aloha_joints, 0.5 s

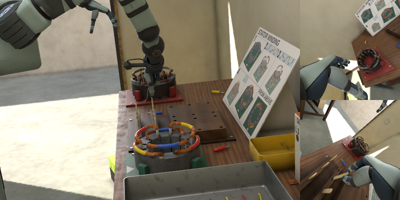R joints 124 19 10 108 -18 -11 -78, 463 -120 119, -2 0 -100, 32 95 -1, 1, tips 12 28 104, 13 48 105, 6 36 61, -8 34 54. L joints 169 -13 -20 139 -23 4 -7, 424 235 298, 1 0 -100, -100 0 -1, 81, tips 13 10 103, 18 -89 104, 3 -89 105, -11 -90 102. Torso joints 782. Base. Camera -48 -1507 574, 32 89 -31, 92 -37 -10
[2.944, -0.218, -0.356, 2.421, -0.408, 0.070, -0.115, 1.00, 0.013, 0.010, 0.103, 0.018, -0.089, 0.104, 0.003, -0.089, 0.105, -0.011, -0.090, 0.102, 2.162, 0.327, 0.172, 1.885, -0.317, -0.186, -1.360, 0.01, 0.012, 0.028, 0.104, 0.013, 0.048, 0.105, 0.006, 0.036, 0.061, -0.008, 0.034, 0.054, 0.782, 0.000, 0.000, 0.000]

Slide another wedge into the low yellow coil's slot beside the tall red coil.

[2.945, -0.221, -0.354, 2.421, -0.408, 0.070, -0.112, 1.00, 0.013, 0.010, 0.103, 0.018, -0.089, 0.104, 0.003, -0.089, 0.105, -0.011, -0.090, 0.102, 2.446, 0.419, 0.052, 2.006, -0.309, -0.368, -1.396, 0.00, 0.013, 0.030, 0.104, 0.013, 0.046, 0.105, 0.006, 0.036, 0.061, -0.008, 0.034, 0.054, 0.782, 0.000, 0.000, 0.000]
